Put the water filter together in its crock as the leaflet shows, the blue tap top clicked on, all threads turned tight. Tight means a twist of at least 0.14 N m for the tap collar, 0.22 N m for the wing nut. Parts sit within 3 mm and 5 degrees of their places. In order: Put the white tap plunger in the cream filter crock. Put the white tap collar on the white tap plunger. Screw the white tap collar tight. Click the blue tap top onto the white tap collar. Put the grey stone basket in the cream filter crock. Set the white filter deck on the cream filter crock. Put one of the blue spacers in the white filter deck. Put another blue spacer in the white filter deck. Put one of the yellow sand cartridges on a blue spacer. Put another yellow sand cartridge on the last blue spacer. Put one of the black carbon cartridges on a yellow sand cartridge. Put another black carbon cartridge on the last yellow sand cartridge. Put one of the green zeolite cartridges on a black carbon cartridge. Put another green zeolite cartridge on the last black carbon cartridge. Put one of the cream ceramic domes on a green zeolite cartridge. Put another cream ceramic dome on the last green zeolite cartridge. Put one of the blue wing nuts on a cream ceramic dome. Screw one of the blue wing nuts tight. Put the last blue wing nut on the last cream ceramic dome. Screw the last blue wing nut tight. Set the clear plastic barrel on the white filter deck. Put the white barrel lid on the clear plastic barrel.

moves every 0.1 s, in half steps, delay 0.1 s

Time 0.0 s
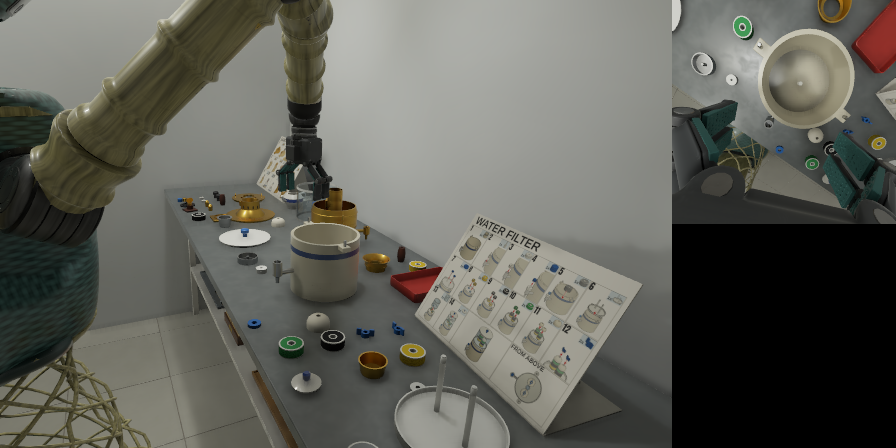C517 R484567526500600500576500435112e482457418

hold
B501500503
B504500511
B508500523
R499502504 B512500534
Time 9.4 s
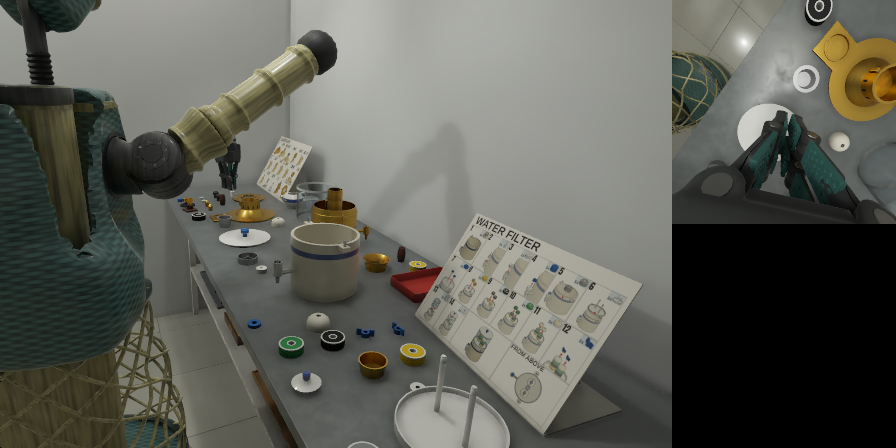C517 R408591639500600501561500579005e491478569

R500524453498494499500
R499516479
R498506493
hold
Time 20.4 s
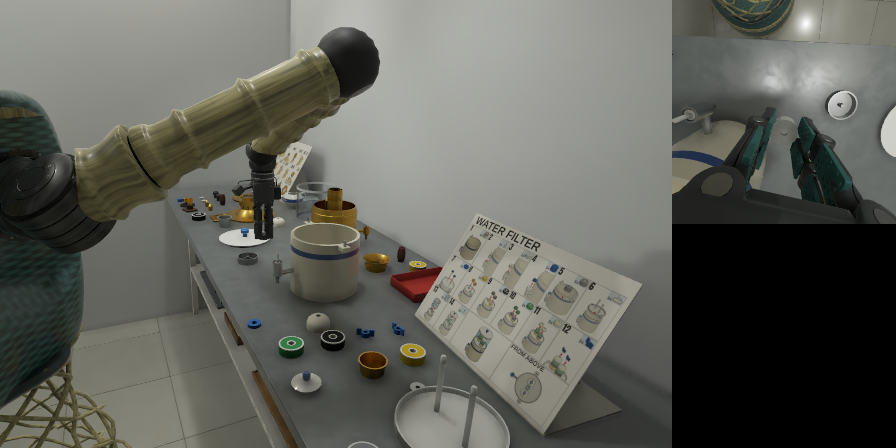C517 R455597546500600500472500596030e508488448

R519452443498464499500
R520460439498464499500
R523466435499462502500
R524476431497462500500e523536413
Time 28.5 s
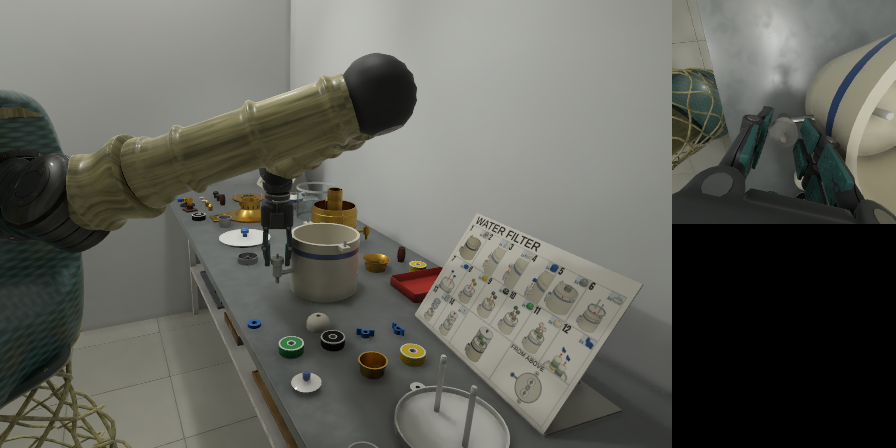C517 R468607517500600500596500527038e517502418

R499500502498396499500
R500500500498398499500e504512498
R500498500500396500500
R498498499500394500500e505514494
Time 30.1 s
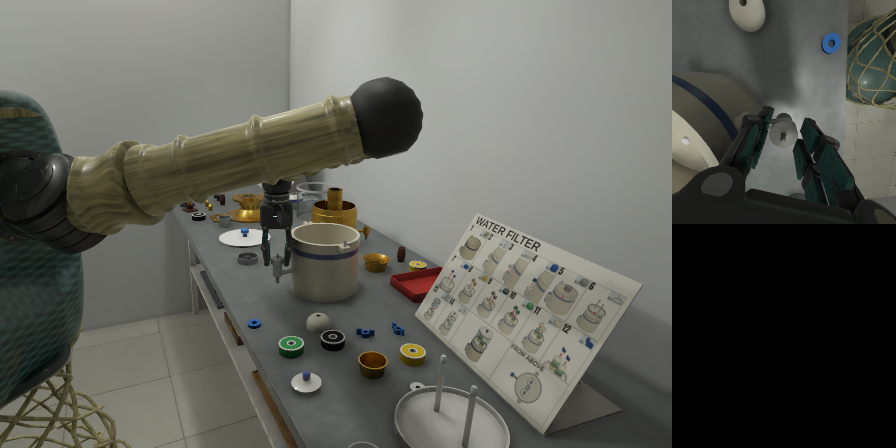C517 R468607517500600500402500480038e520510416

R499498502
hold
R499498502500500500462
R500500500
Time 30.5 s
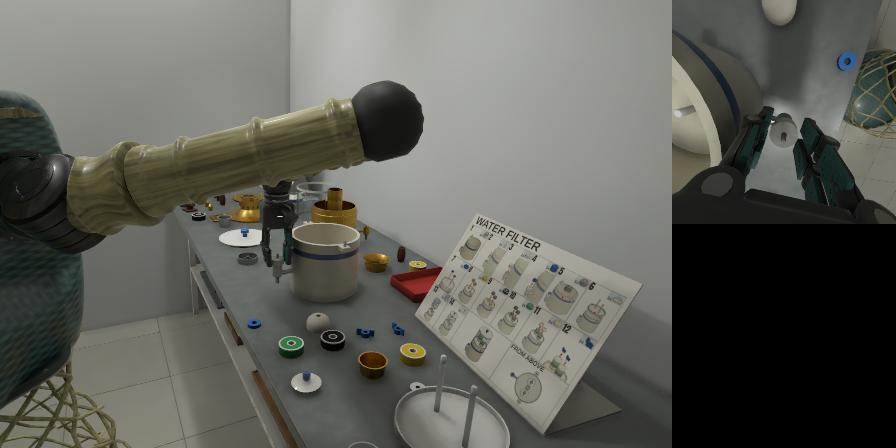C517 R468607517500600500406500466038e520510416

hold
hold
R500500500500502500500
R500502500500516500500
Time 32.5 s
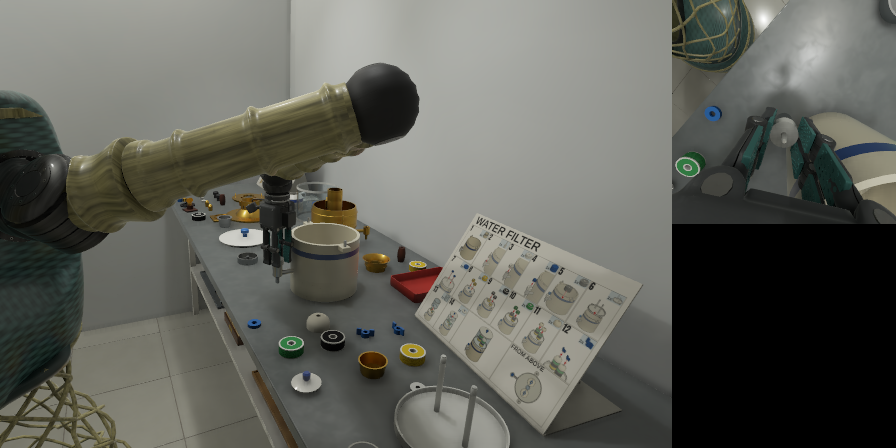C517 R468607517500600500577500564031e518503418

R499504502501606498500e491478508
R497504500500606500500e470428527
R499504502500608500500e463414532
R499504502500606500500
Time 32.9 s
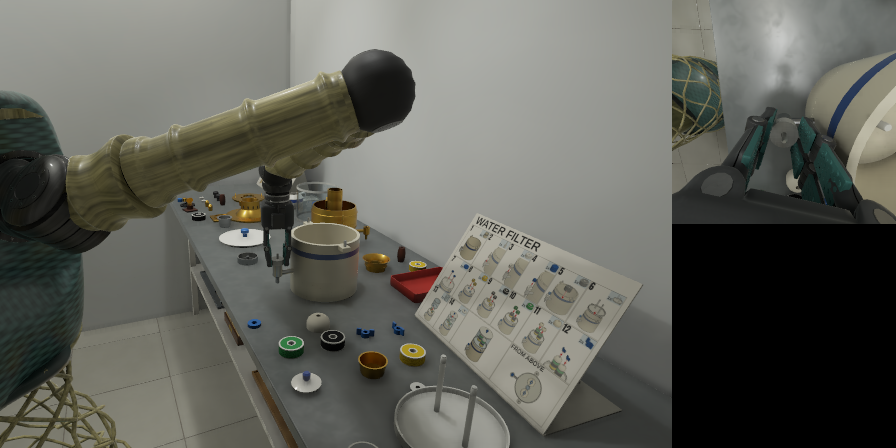C517 R468607517500600500600500501031e513491422

R499504502500606500500e484466516
R499504502500606500500
R497504500500606500500e488476511
R497504500502604501500
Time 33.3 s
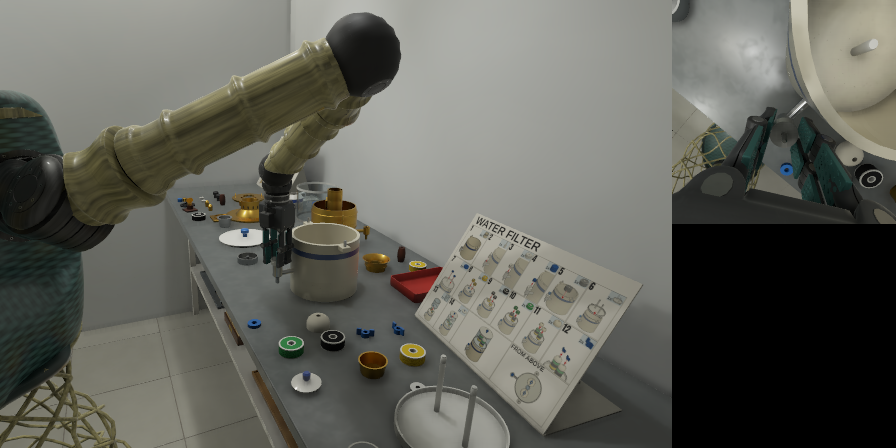C517 R468607517500600500571500429031e509485425

R497504500502606501500e484472513
R497504500500606500500e483472517
R497504500500606500500
R497504500502606501500e476466519
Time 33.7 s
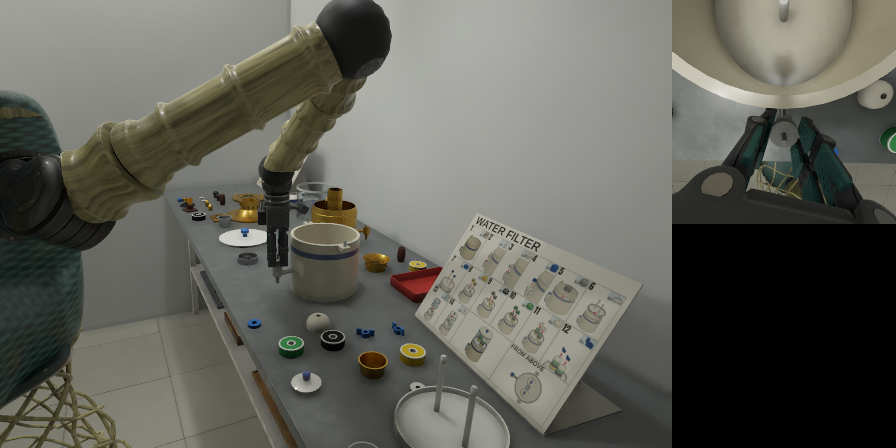C517 R468607517500600500500500400031e505478428

R497504500500598500500e480470517
R497504500500588500500
R497502500502562501500e484480513
R497502500500528500500
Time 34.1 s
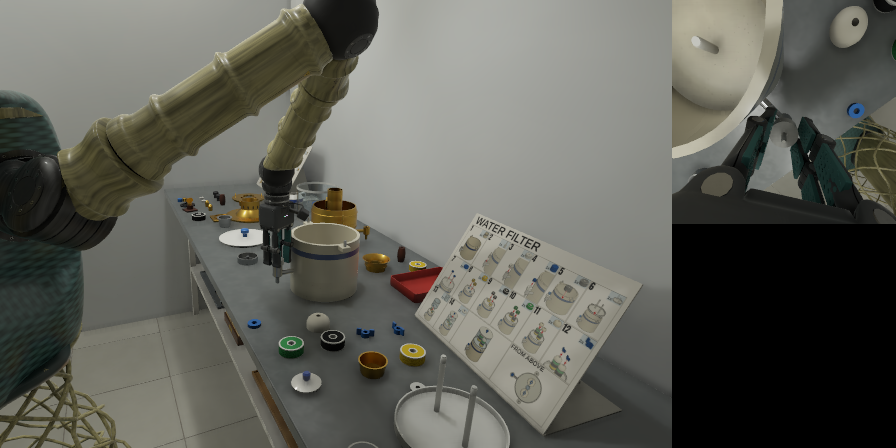C517 R468607517500600500434500425031e501472431

hold
hold
R497502500500500500510
R497502500500500500507
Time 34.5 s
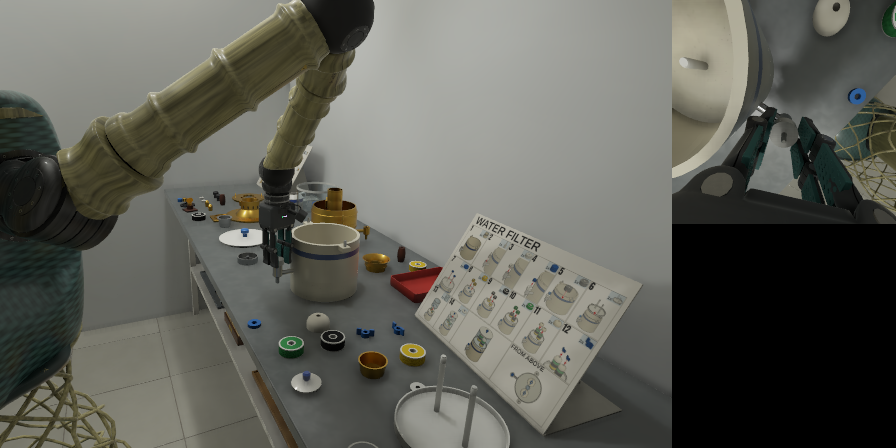C517 R468607517500600500432500427031e501471432

hold
hold
R500500500500496500500
R500500500500484500500
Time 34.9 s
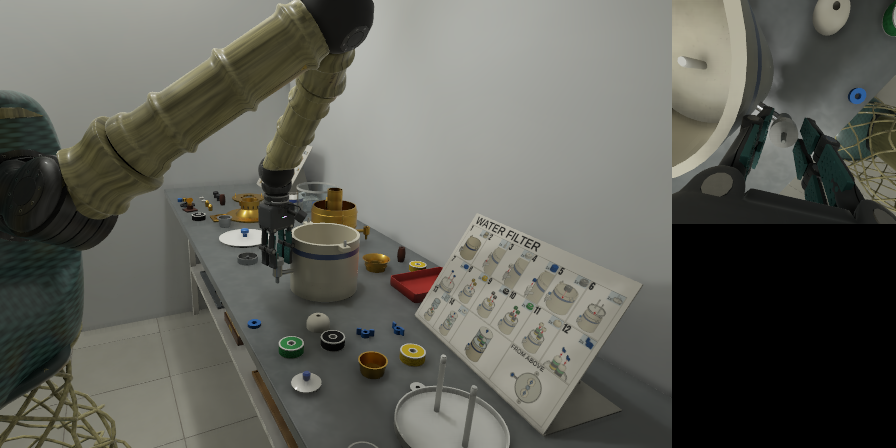C517 R468608517500600500432500426038e501471432

R499498502500464500500e513516487
R499498502500430500500
R500500500500404500500e526536478
R500500500500396500500e528540476
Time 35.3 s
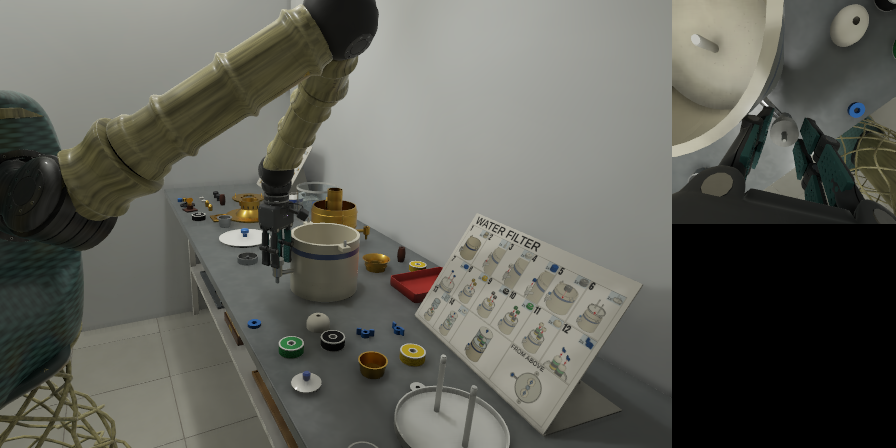C517 R468607517500600500465500406038e504477429

R498500499500398500500
R498500499500396500500e520532485
R500500500500396500500e520532485
R500500500500398500500e518530484
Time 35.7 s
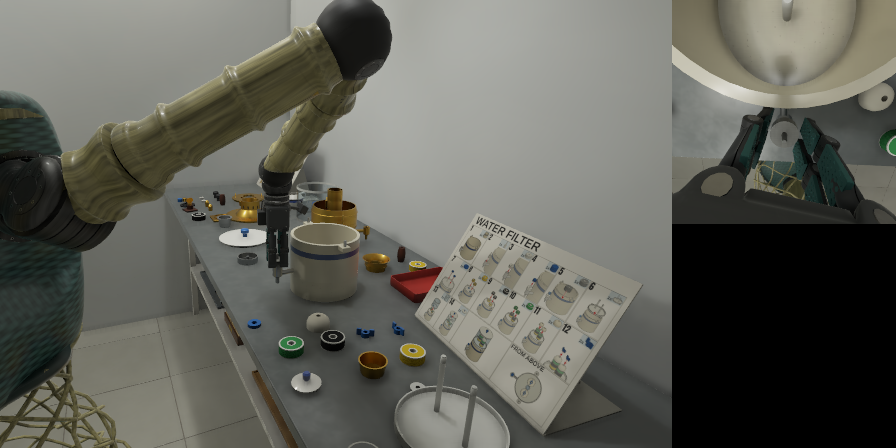C517 R468607517500600500541500409038e509484425

R500500500498398499500e516530490
R499498502498398499500
R499498502500396500500e511522491
R497500500500398500500
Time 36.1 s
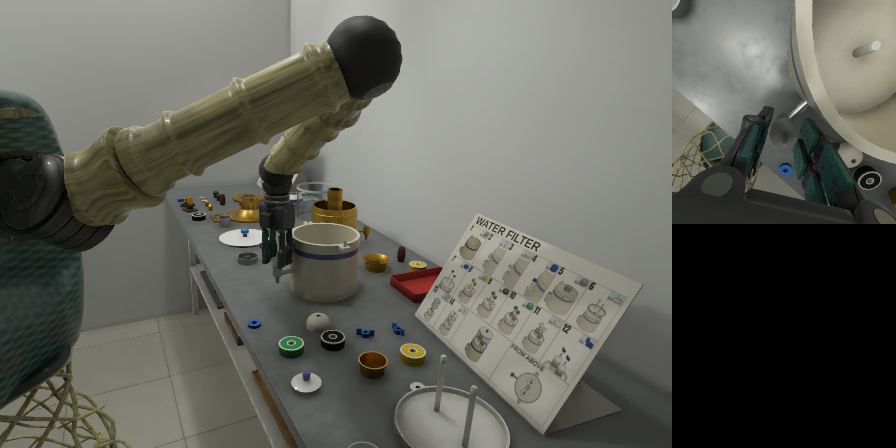C517 R468607517500600500593500463038e512489423

R498502499500396500500e513522487
R500500500500396500500
R500498500500396500500e511522491
R500498500500398500500
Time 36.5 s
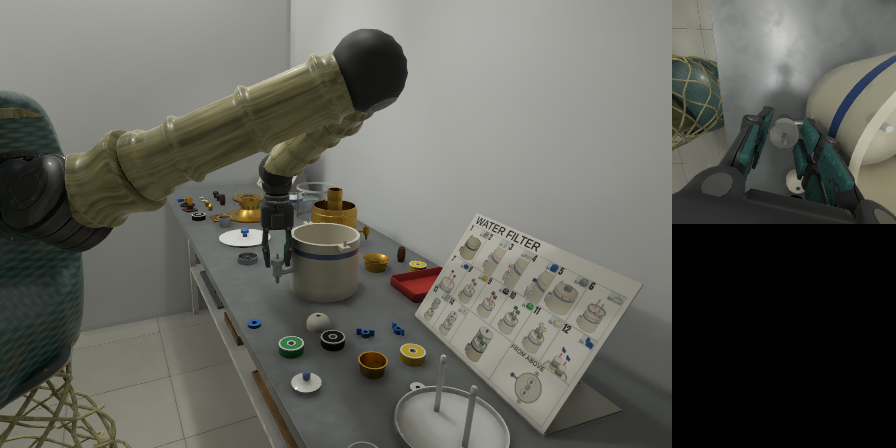C517 R468607517500600500592500539038e514494421

R499500502500398500500e509518492
R499500502501396498500
R498500499501398498500e506518492
R498498499500396500500
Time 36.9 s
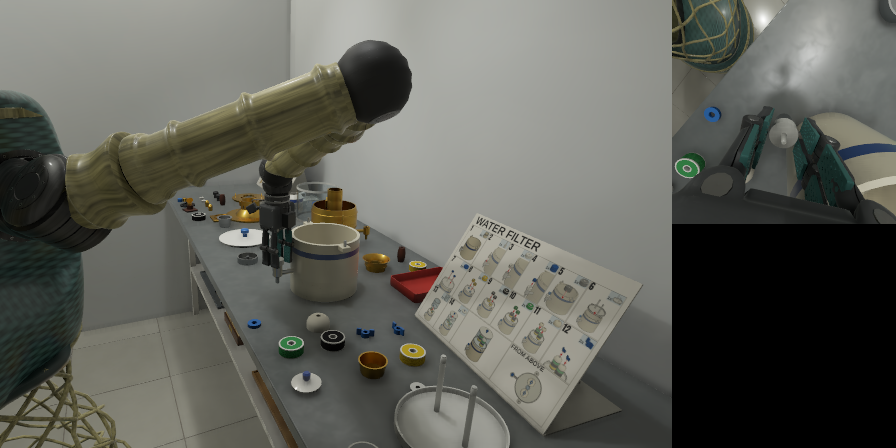C517 R468608517500600500538500592038e516497419

R500500500498398499500e507516498
R499500502498398499500
R499500502500398500500e507516495
R500498500500398500500
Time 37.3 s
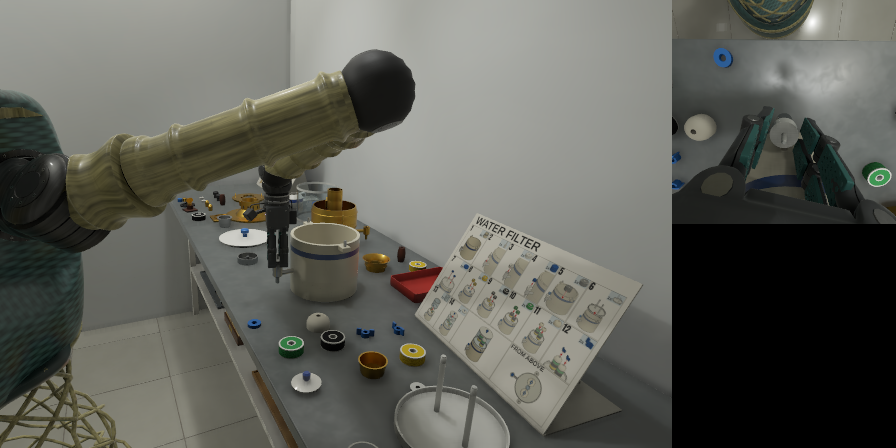C517 R468607517500600500463500593038e517500419

R498500499500396500500e505516494
R497500500500396500500
R500500500500398500500e504514495
R500498500500398500500
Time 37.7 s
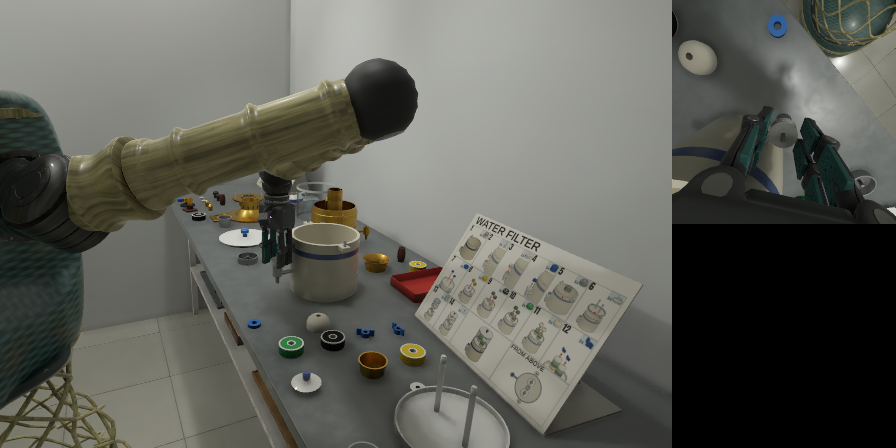C517 R468607517500600500409500541038e518503418

R500500500500406500500e504512498
R499500502500420500500
R499500502500450500500
R498500499
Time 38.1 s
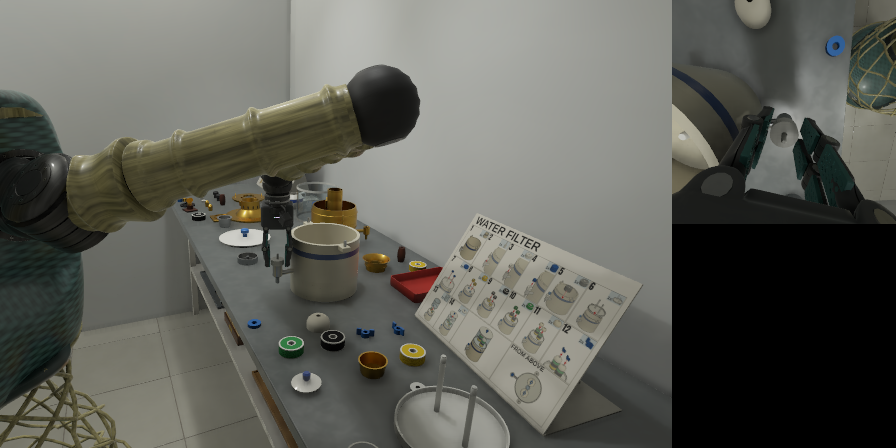C517 R468608517500600500403500478038e518504418

hold
R498500499500500500462
hold
hold
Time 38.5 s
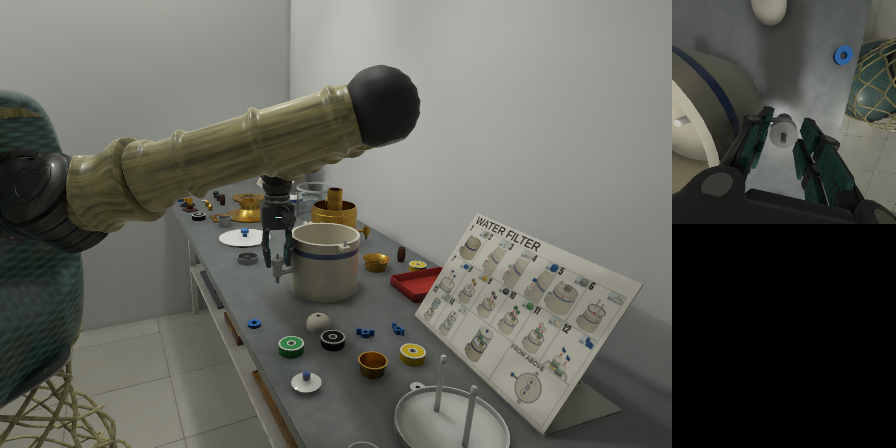C517 R468608517500600500403500474031e518504417

hold
R499500502500502500500
R499502502500514500500
R499504502500532500500e500502503
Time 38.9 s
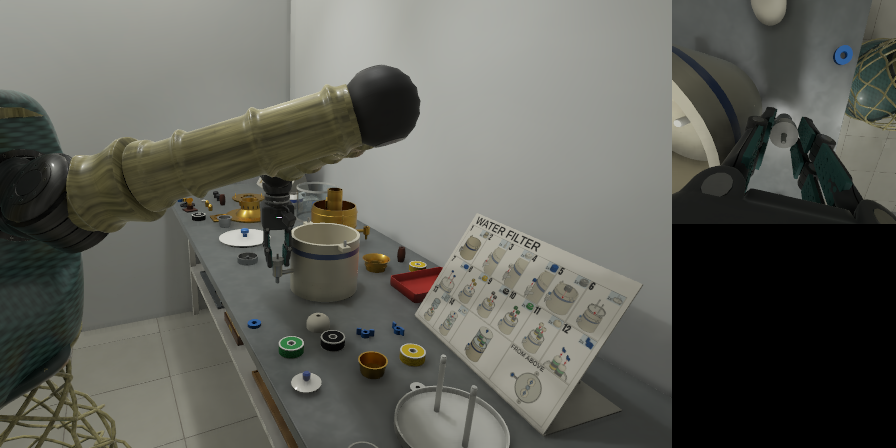C517 R468608517500600500402500478031e518504417

R499504502500562500500
R500504500500590500500e497494503
R500504500500602500500
R499504502500606500500e496492507
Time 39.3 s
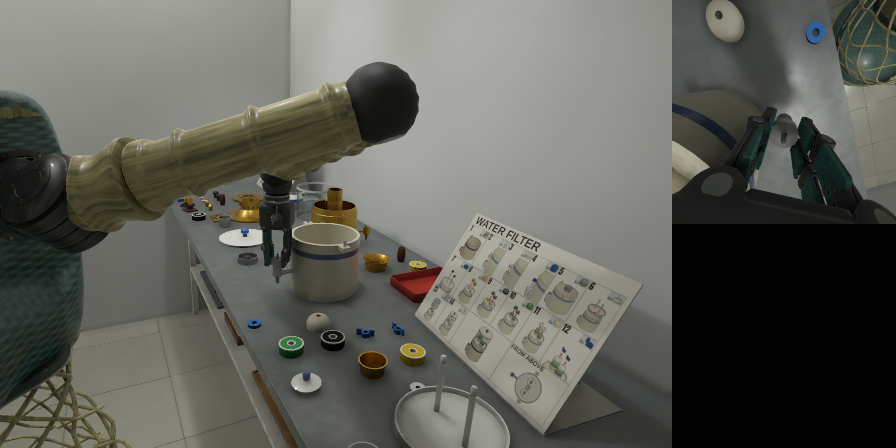C517 R468608517500600500407500536031e518503418

R499504502500606500500e488470514
R499504502500606500500e467420530
R499504502500606500500e463418532
R499504502500606500500
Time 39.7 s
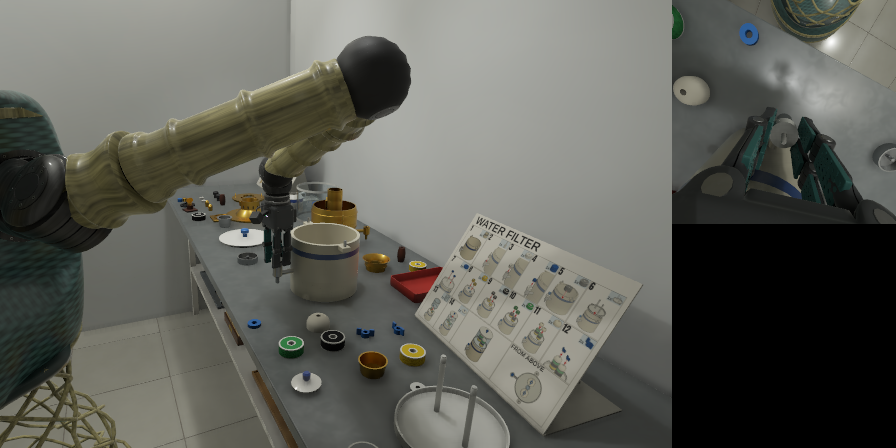C517 R468608517500600500459500591031e513491422

R499504502500606500500e486470514
R499504502500604500500
R499504502500606500500e487474513
R499504502500604500500
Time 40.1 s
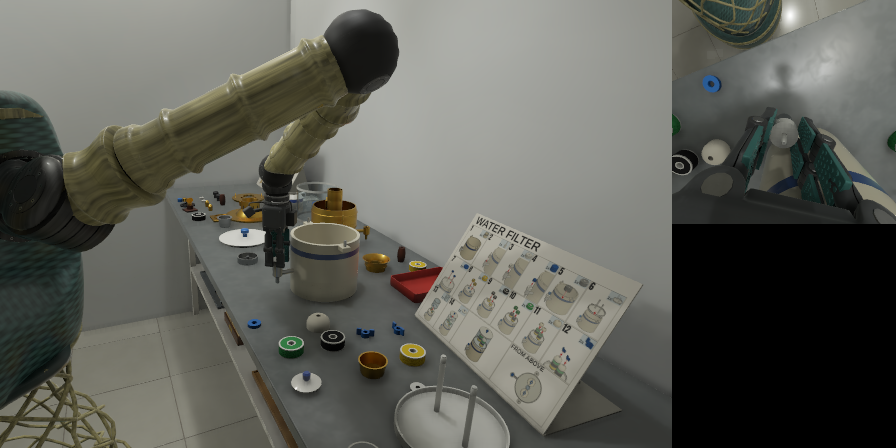C517 R468608517500600500536500593031e509484425

R497504500500604500500e486474514
R497504500500604500500
R497504500502604501500e482470516
R497504500500604500500e479468519
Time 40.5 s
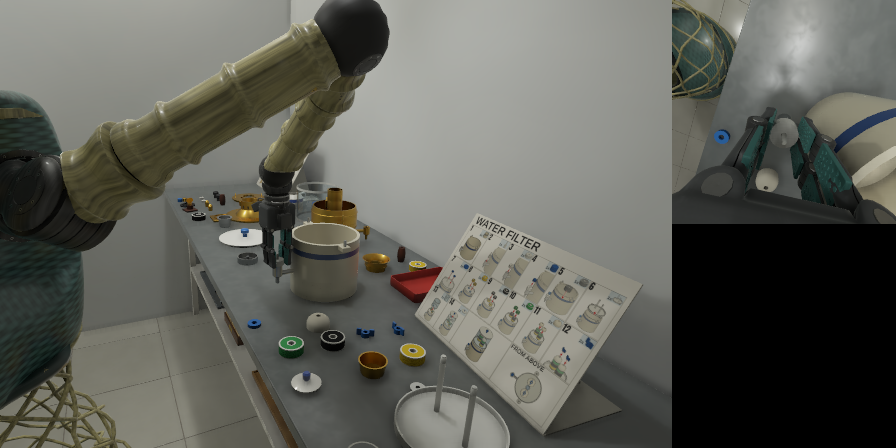C517 R468608517500600500595500533031e505478428

R497504500500606500500e476466522
R497504500500608500500e472462524
R497504500500608500500e467458530
R497504500500610500500e463456532
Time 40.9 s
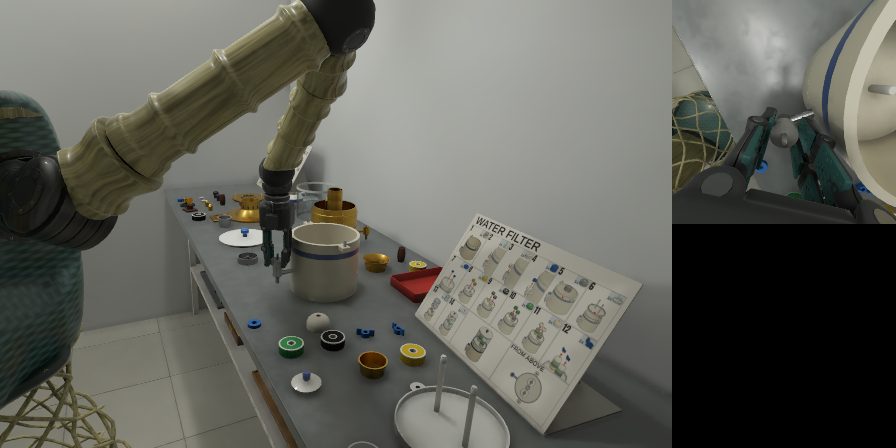C517 R468608517500600500593500464031e499470433

R497504500500612500500e459454534
R497504500500610500500e455454538
R497504500500610500500e449452543
R496504502500610500500e442450548
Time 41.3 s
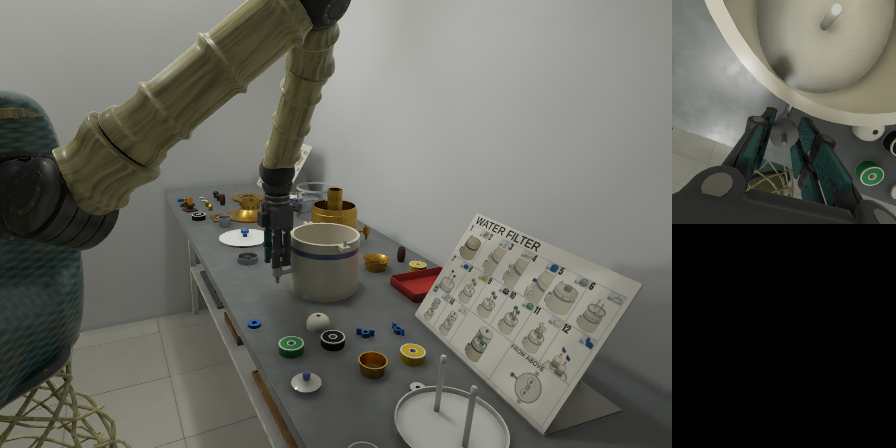C517 R468608517500600500537500407031e489460440

R494504501500610500500e438450552
R494504501500610500500e433452556
R494504501500608500500e430456559
R494504501500596500500
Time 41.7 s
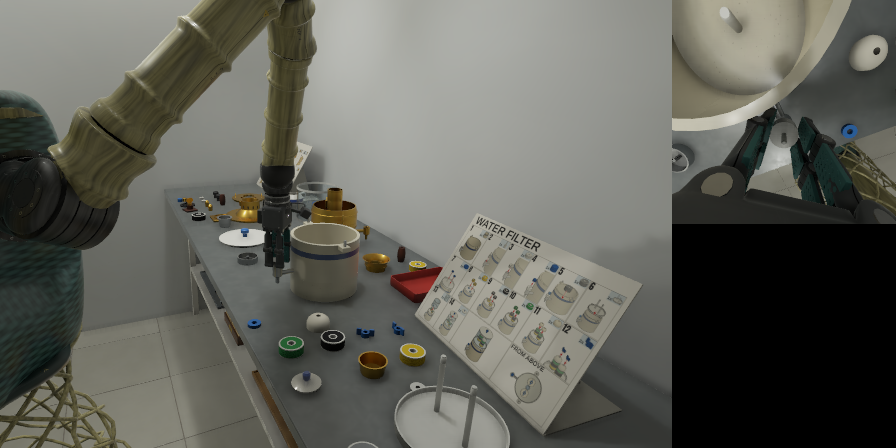C517 R469608517500600500458500409031e476450451

R494504501500578500500e446474546
R494504501500546500500
hold
hold
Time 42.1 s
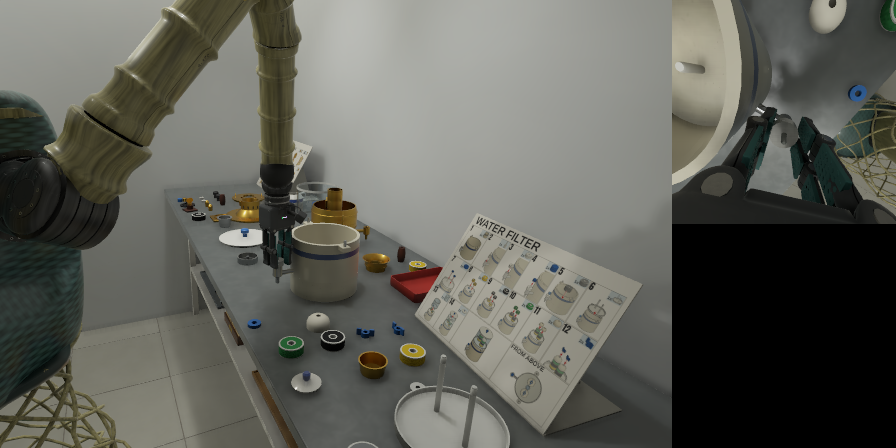C517 R469608517500600500428500430031e468446456

R494504501500500500510
R494504501500500500507
hold
hold
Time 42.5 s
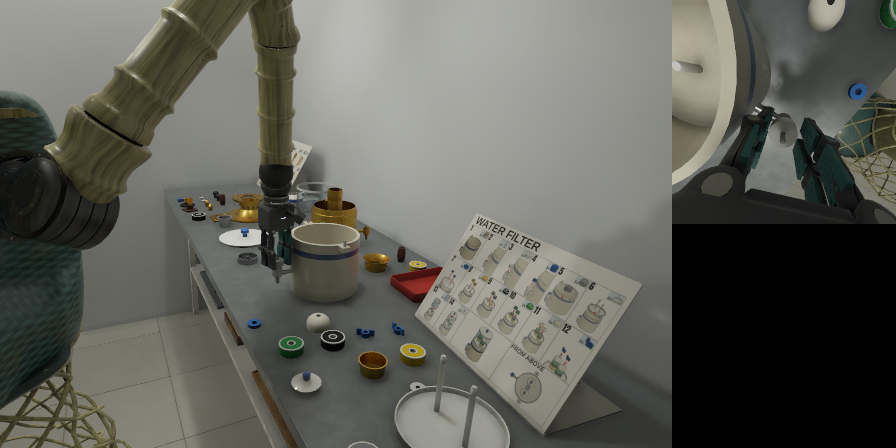C517 R468608517500600500428500431038e468446457

hold
R500500500500490500500
R500498500500476500500
R500498500500452500500e536516470
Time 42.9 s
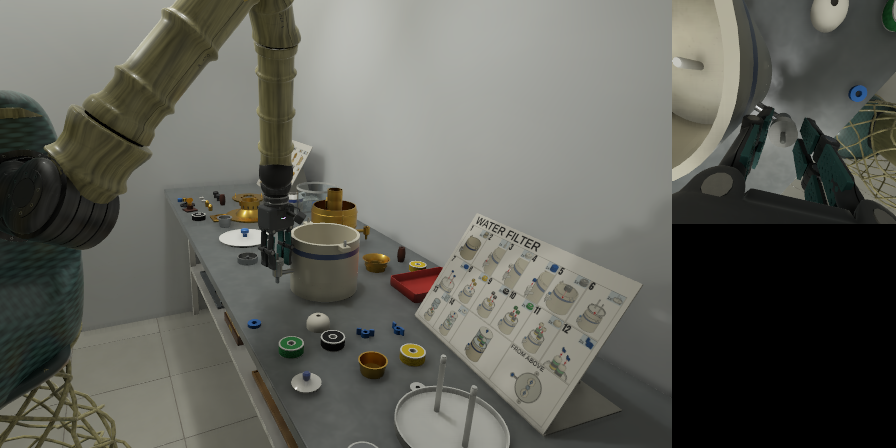C517 R468608517500600500434500425038e469446456

R500498500500426500500
R500500500500408500500e565538450
R500500500500404500500
R500500500500402500500e564546452
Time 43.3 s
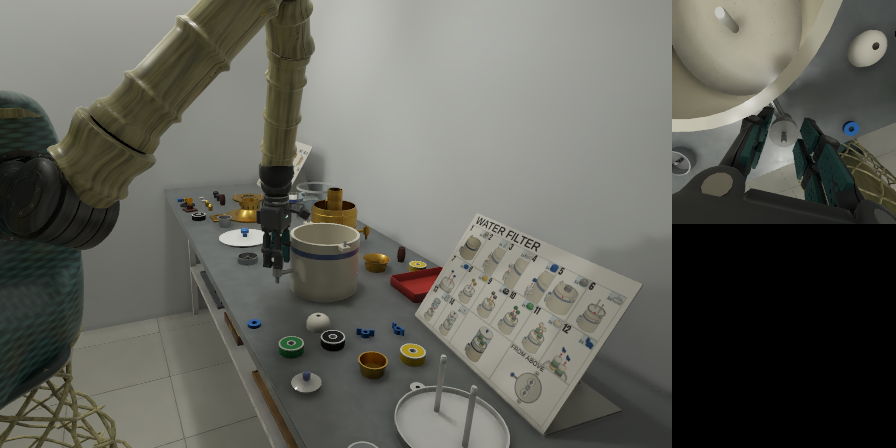C517 R468608517500600500491500400038e482454446

R500500500500404500500
R500500500500404500500e552546460
R499498502500404500500e550546461
R499498502500404500500e544544466
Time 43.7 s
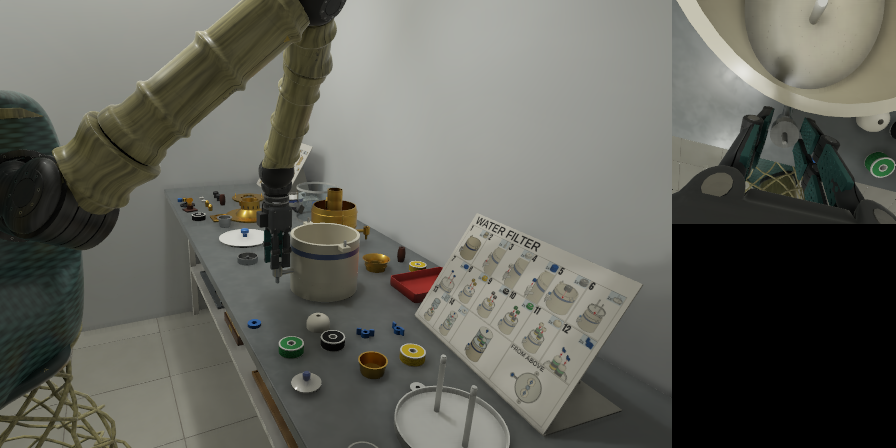C517 R468608517500600500560500420038e494464437

R500500500500404500500e538542470
R500500500500402500500e536542473
R500500500500404500500e530538476
R500500500500404500500e528536479
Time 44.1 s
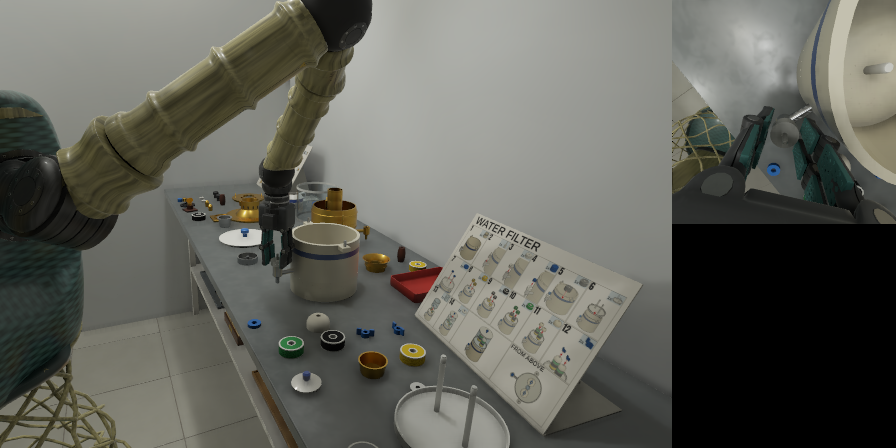C517 R468608517500600500598500481038e501472431

R499500502501404498500e525536479
R499500502501410498500
R498500499498422499500e517526488
R498498499498446499500
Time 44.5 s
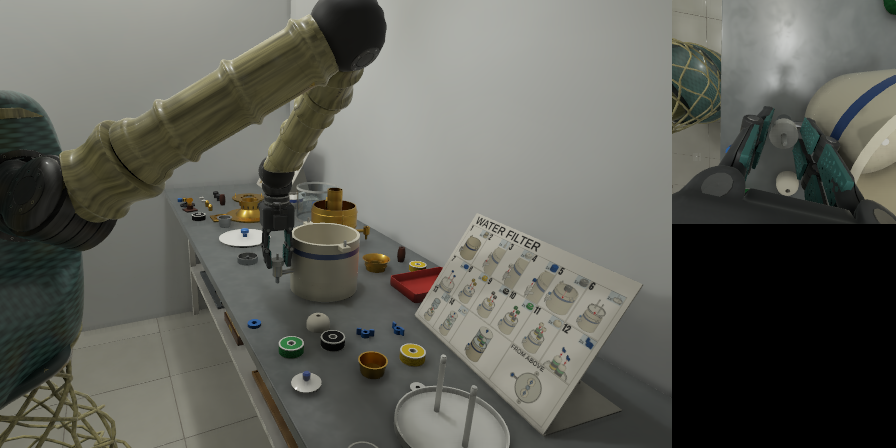C517 R468608517500600500589500546038e506479428

hold
R500500500500496500500
R499500502500500500462
hold
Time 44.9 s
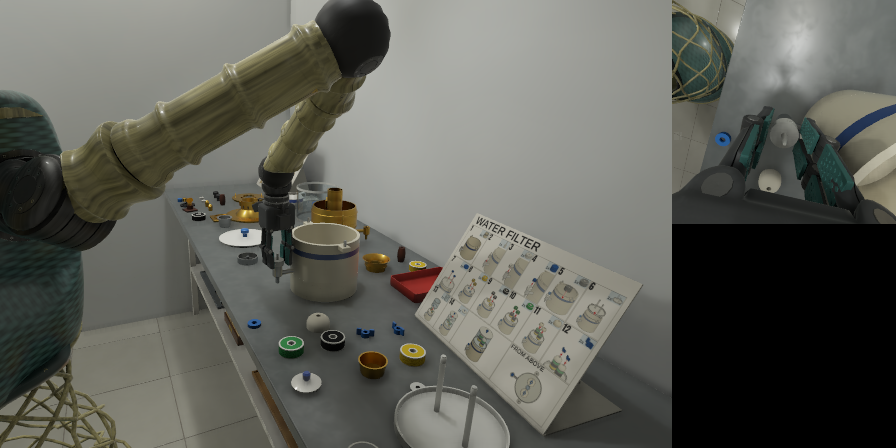C517 R468608517500600500584500555038e507480427

hold
hold
hold
R498500499500510500500
R498502499500526500500
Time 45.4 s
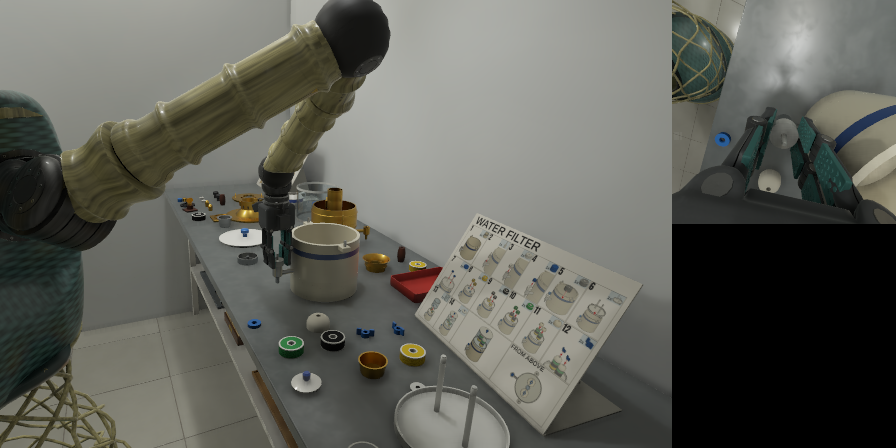C517 R468608517500600500584500554031e506480427

R498502499500552500500e491488508
R498504499500582500500
R498504499500600500500e478468520
R498504499500606500500
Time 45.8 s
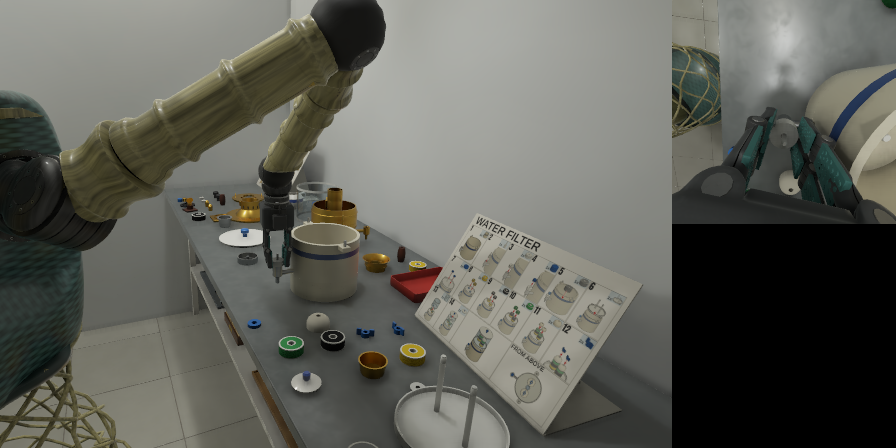C517 R468608517500600500599500511031e503475430

R497504500502606501500e471462525
R497504500502608501500e468462526
R496504499500606500500
R496504499499608502500e461458535
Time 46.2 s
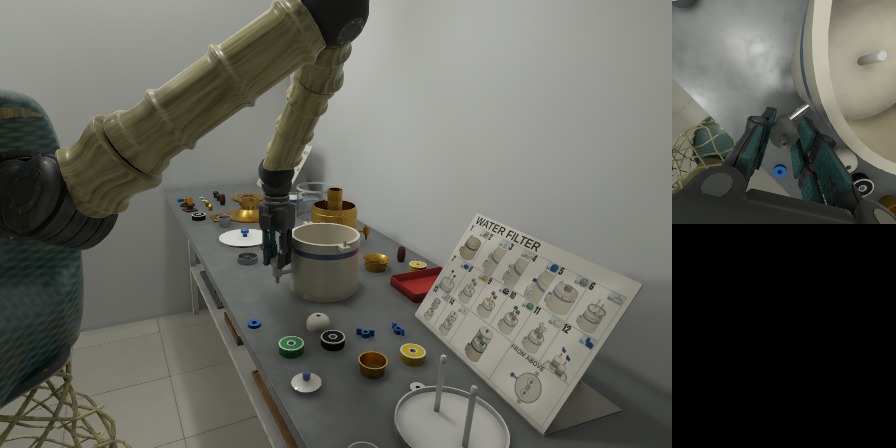C517 R468608517501600500577500436031e495465436

R496504499502606501500
R496504499502606501500e451456540
R494504501502606501500
R494504501502606501500e441456549
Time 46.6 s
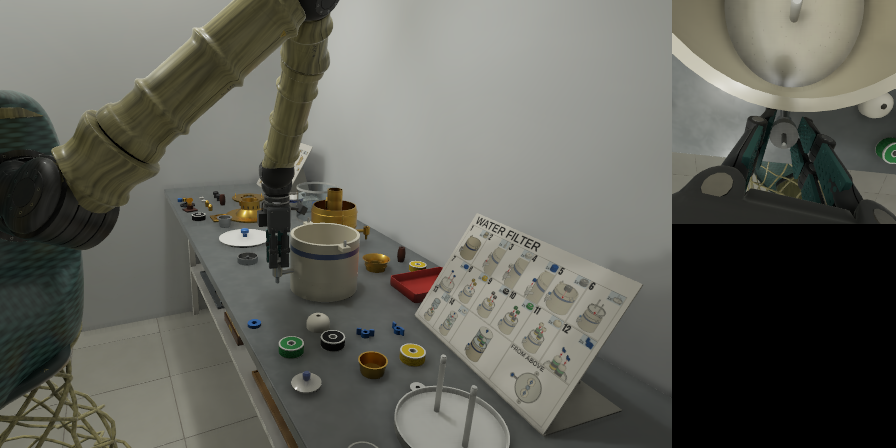C517 R469608517500600500509500400031e484455445

R494504501500600500500
R494504501500588500500e446468546
R497504500500562500500
R497502500500530503500
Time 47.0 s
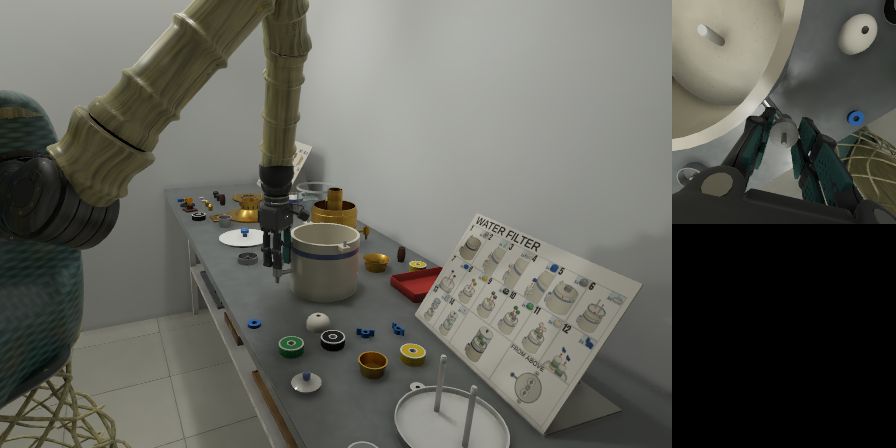C517 R468608517501600500446500416032e474448453

hold
hold
R494502501500514500500
R494502501500528500500
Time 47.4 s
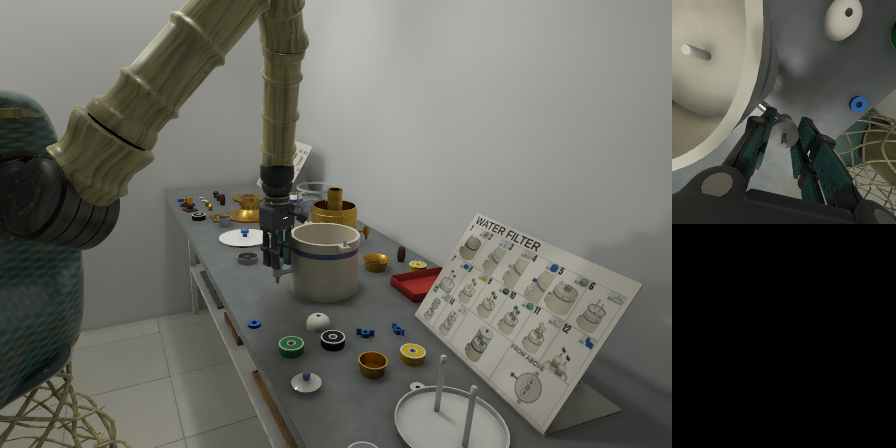C517 R468608517500600500439500421031e473448454

R494502501500546500500
R496502499500556500500
R494502501500540500500
hold
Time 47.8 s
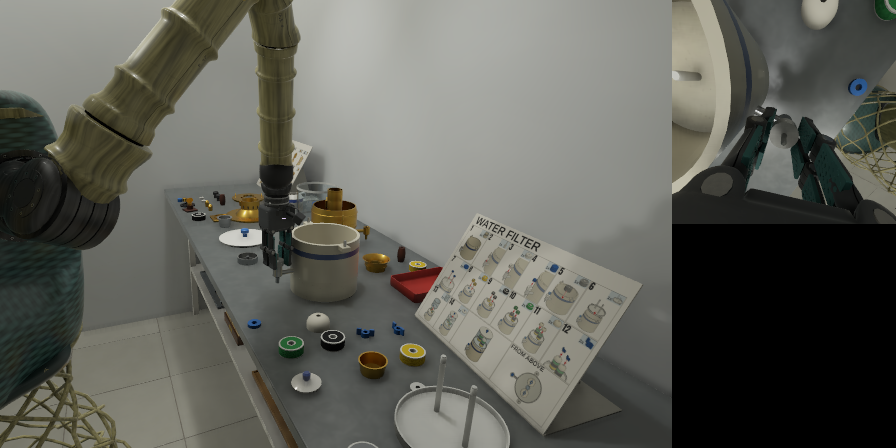C517 R469608517501600500417501444032e465445460

hold
R496502499500502503510
R496502499500502503507
R497500500
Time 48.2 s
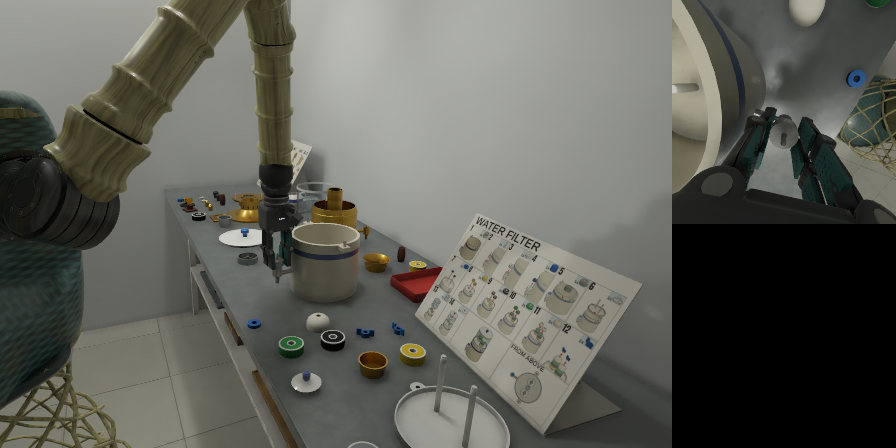C517 R468608517500600500416500445041e465445460

hold
R499496502
R500476500
R500450500
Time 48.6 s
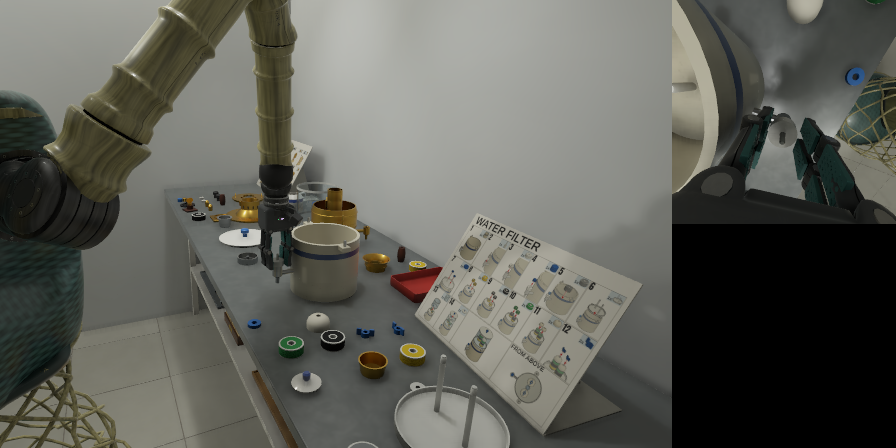C517 R468607517500600500416500446039e465444457

R498420499
R498406499e484466416
R500418500e489476426
R500444500e493486450
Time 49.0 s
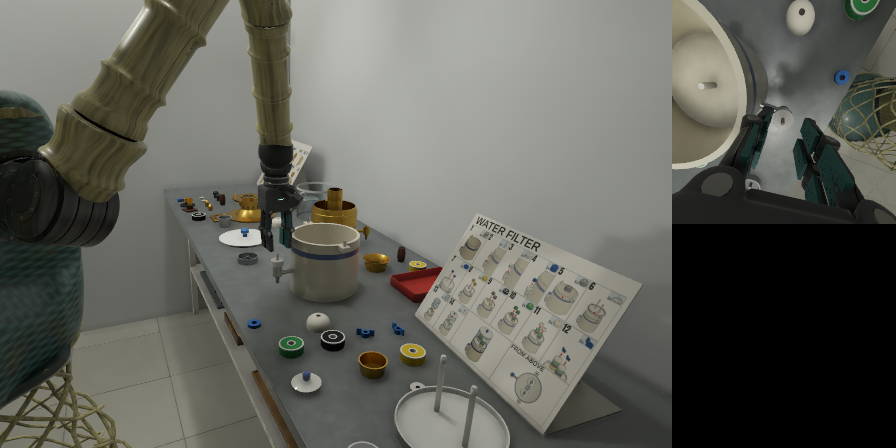C517 R468590517500600500416500446038e462437441

R499474502e496494476
R499492502e499498494
Re502500501
hold
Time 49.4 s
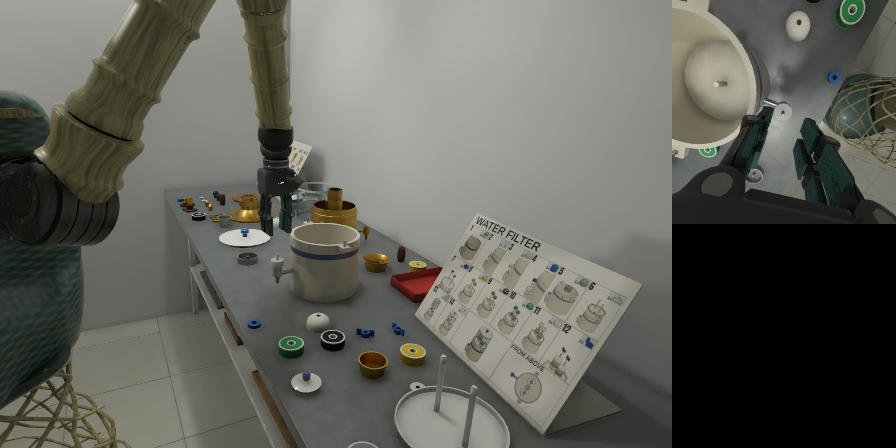C517 R468585517500600500416500446039e462437438

hold
B504500505
B512500514
B520500525
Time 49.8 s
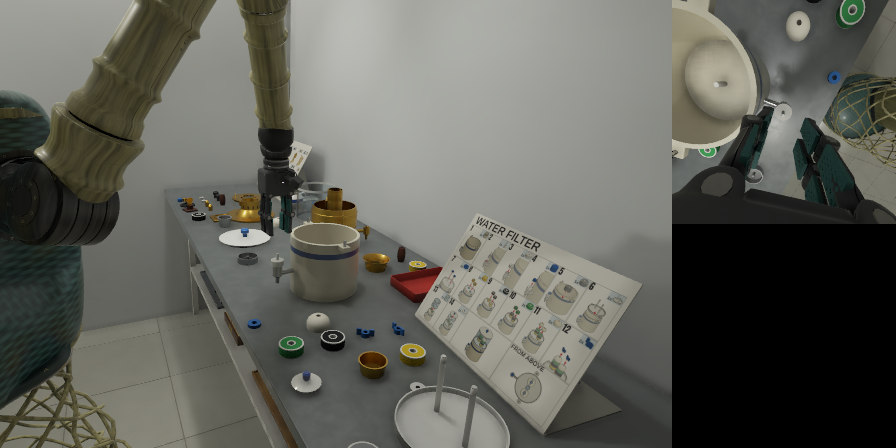C517 R468585519500600500417500445039e463437443

R499502507 B528501535
B536501544
B543502551
B550503560
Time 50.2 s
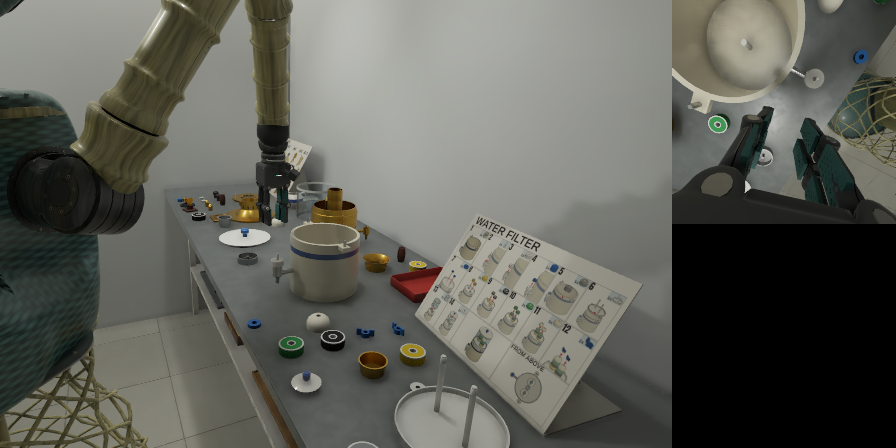C517 R461585546500600500423500436039e465437472

R497502503 B556503566
R496502505 B559504570
B564504577
B566505578
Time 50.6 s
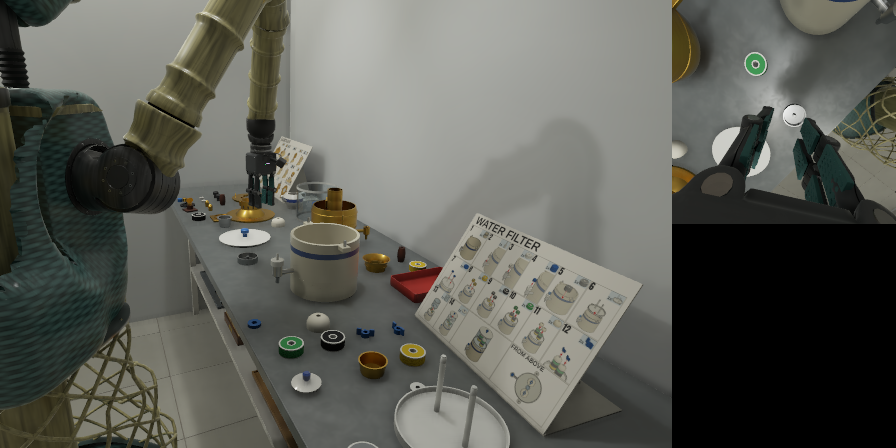C517 R442585592500600500438500421039e460437523

B567505580
B567505579
B567505579
B563505575
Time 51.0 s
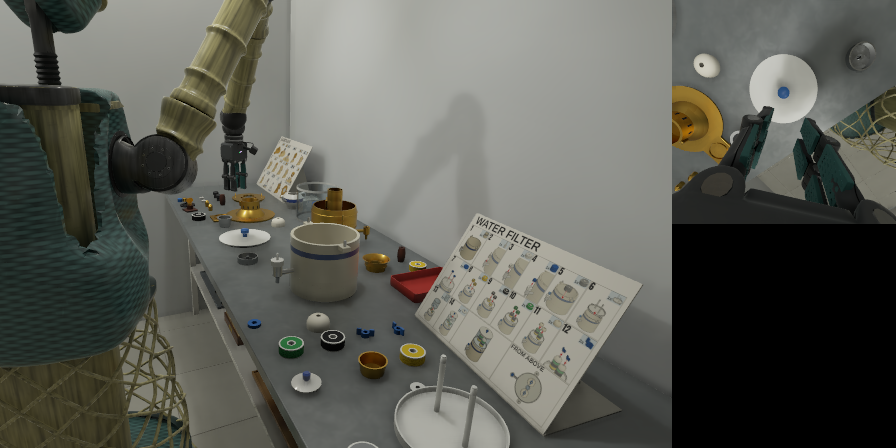C517 R408585640500600500459500409039e443437577

B561504572
B556504566
B551503561
B545503553
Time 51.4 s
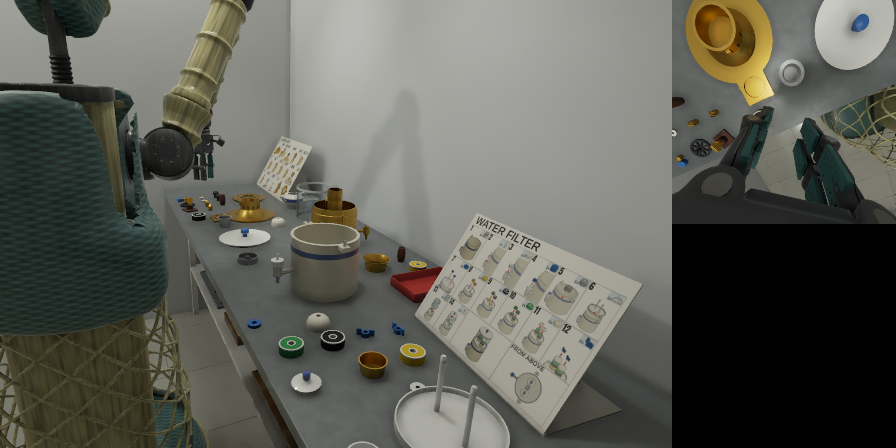C517 R369586674500600499479499402039e418437619

B538502545
B530502535
R503498497 B522501526
B513501515
